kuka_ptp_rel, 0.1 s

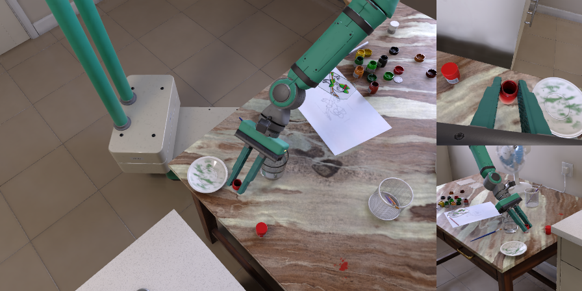R joints 24 98 134 121 6 -16 88, 99 -546 75, -45 -59 -67, -80 60 0, 26. Camera 138 -945 944, -9 51 -85, 100 6 -7

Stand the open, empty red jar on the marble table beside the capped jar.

PTP_REL {A1 -0.44, A2 -0.34, A3 -0.56, A4 -4.70, A5 1.52, A6 7.02, A7 0.84}
GRIP(22.5)
